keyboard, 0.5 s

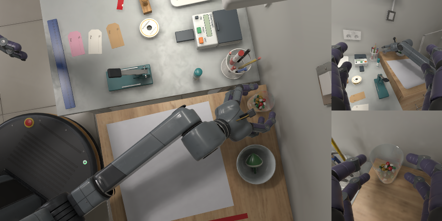R 285 994 95, 70 58 42, 51 0 -86, 77, tips 22 -49 176, 22 48 176, -22 48 176, -22 -48 176. L -300 733 269, 97 7 -21, -20 -18 -96, 151, tips 22 88 176, 22 -88 176, -22 -88 176, -22 88 176. Camera 1064, 1 100 8, 100 -1 0

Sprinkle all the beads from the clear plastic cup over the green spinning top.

R> d10 f11 w6 x19 thumb 0 9 0 index 0 -10 0 middle 0 -10 0 ring 0 10 0
